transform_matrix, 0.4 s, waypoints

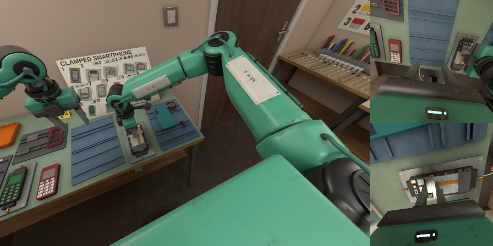R 589 4 36, 0 0 -100, -100 1 0, 22. L 574 170 193, 0 0 -100, 0 -100 0, 58. Base. Camera 126 -33 552, 60 -29 -75, -44 -90 0
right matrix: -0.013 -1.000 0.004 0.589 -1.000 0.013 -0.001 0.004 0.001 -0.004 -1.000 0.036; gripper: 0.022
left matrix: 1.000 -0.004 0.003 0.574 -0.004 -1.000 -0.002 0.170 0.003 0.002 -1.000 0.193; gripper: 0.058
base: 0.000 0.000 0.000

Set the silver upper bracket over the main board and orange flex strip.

right matrix: -0.013 -1.000 0.003 0.589 -1.000 0.013 -0.002 0.004 0.002 -0.003 -1.000 0.038; gripper: 0.037
left matrix: 1.000 -0.004 0.003 0.574 -0.004 -1.000 -0.002 0.169 0.003 0.002 -1.000 0.193
